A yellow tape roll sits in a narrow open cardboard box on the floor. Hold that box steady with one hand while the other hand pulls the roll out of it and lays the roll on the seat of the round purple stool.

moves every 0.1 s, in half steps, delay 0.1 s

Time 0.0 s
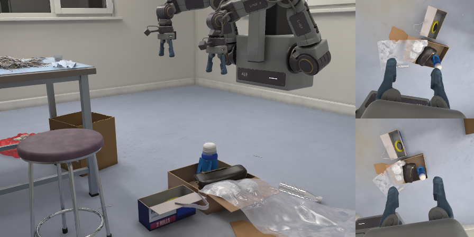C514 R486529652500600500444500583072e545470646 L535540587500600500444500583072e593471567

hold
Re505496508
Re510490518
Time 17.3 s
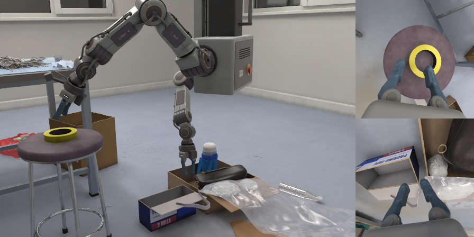C514 R509657626501597476582513556023e505560680 L401565537446584508511498599040e480482538

hold
hold
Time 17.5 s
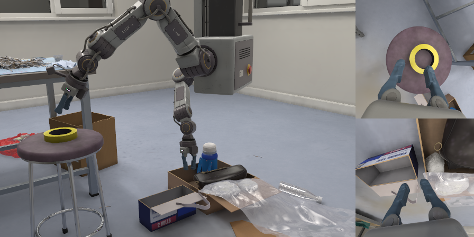C514 R510653626501597476582513556023e504557682 L403560537446584508511498599040e482479540

hold
hold
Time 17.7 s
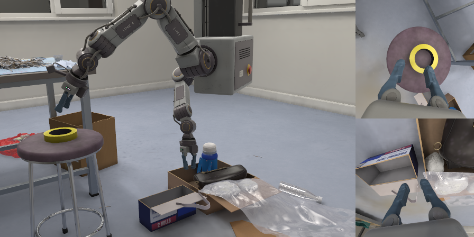C514 R510653626501597476582513556023e504557682 L403560537446584508511498599040e482478541

hold
hold
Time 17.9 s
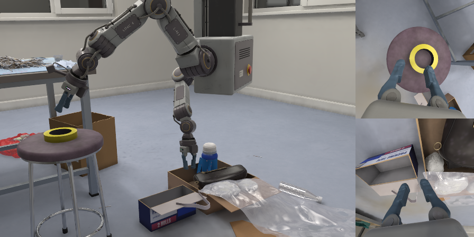C514 R510653626502597476582513556023e504557682 L403560537446584508511498599040e482478541

hold
hold
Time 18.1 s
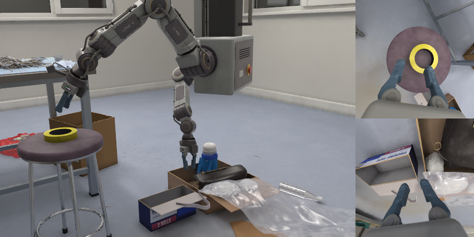C514 R510653626502597476582513556023e504557682 L403560537446584508511498599040e482478541

hold
hold
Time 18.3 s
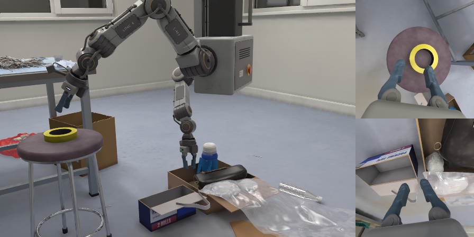C514 R510653626502597476582513556023e504557682 L403560537446584508511498599040e482478541

done
